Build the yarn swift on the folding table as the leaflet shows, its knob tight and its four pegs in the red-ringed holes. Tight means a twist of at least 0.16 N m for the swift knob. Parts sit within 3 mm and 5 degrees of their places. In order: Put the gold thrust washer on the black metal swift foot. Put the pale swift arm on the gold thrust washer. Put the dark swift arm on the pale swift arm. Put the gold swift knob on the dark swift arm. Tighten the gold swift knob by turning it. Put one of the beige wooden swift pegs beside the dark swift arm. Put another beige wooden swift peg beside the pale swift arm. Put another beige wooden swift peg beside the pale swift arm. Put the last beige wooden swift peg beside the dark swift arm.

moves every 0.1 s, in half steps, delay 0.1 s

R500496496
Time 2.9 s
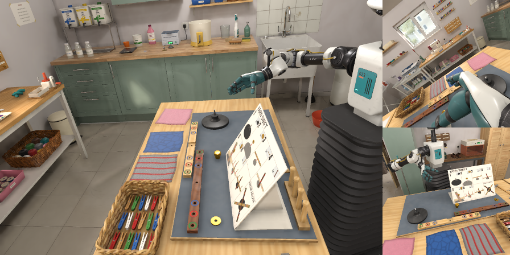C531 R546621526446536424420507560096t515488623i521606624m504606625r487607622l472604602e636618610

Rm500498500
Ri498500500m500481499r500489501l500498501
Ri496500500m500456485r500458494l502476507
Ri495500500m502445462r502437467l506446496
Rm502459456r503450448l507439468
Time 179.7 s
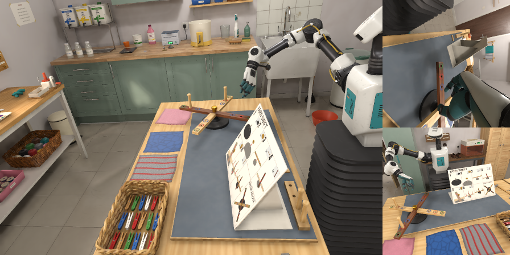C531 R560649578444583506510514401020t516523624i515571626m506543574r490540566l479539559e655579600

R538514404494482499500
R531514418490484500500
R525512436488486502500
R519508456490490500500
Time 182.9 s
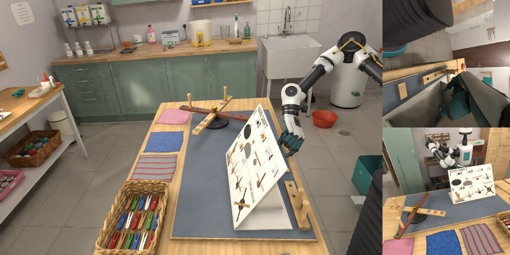C531 R575654446446583484540508409020t516523624i515571626m506543574r490540566l479539559e653578505

B491537509
B493531507
B494523505
B496515504
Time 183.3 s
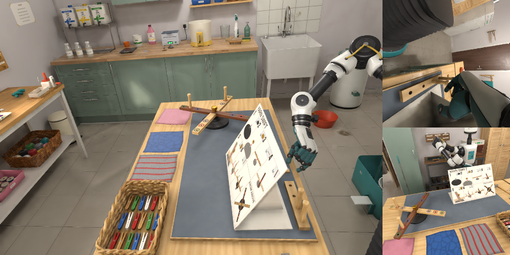C531 R578654425447583482542508410020t516523624i515571626m506543574r490540566l479539559e654578485

B498507502
hold
hold
hold
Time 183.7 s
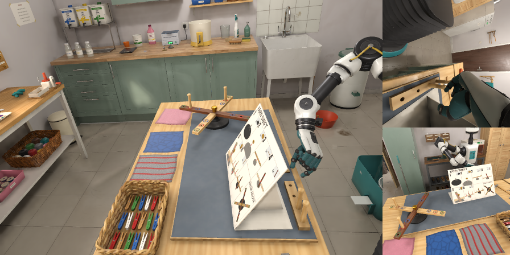C531 R579654422447583482543508410020t516523624i515571626m506543574r490540566l479539559e654578483

hold
R514502467495494498500
R522510444490490499500
R524516436489488497500
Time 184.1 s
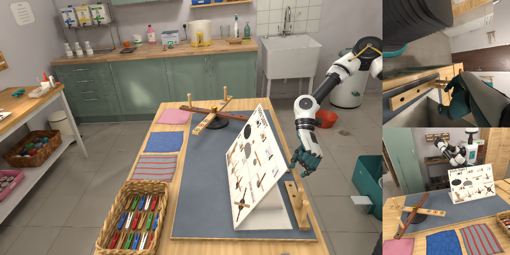C531 R579655420447583480544506410020t516523624i515571626m506543574r490540566l479539559e654577482

R520514445492492498500
R513508465
R506500485498498501500
R503496496
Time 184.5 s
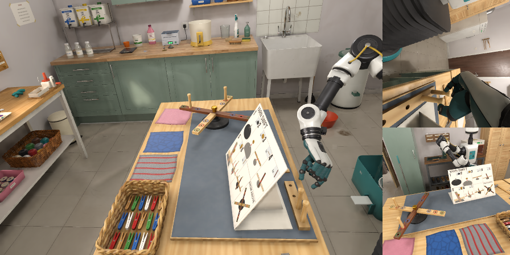C531 R583658410450582473549501413020t516523624i515571626m506543574r490540566l479539559e649574478

hold
hold
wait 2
R502498495
hold
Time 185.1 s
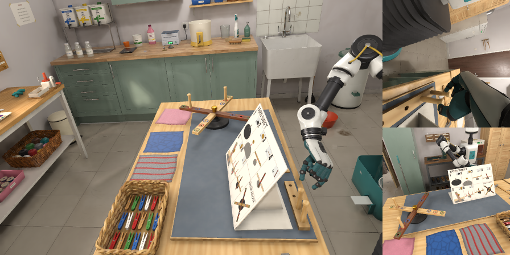C531 R583658410450582472550500413020t516523624i515571626m506543574r490540566l479539559e649574478

hold
hold
R489514492
R476532486498500501500
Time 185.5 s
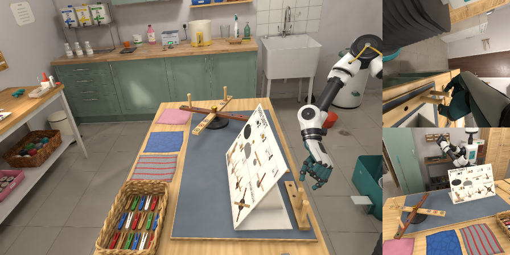C531 R583658409450582472550500413020t516523624i515571626m506543574r490540566l479539559e649574478

R472540483
R476536486500500500500t500505500i500494500
R483526489
R491518491i500493500
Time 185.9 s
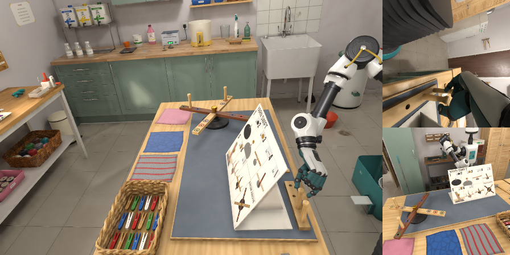C531 R578665407450582471550500413018t516524624i515570626m506543574r490540566l479539559e640572470

R496508493t499504500i500493500
Rt499504500i500493500
Rt499504500i500493499
Rt500504500i501493500
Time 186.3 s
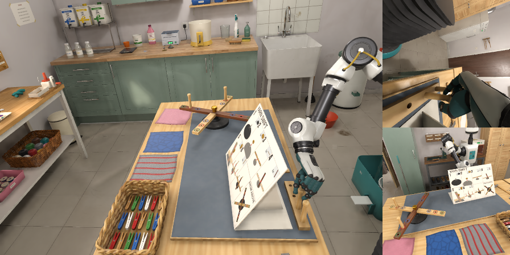C531 R577668406450582471550500413007t515530624i516560626m506544574r490540566l479539559e636572467

Rt500505500i501494500
Rt501503499i501496498
Rt501507497i501492496m500500498r500500498l500500498
Rt502512496i502489495m501500497r500500497l501500497
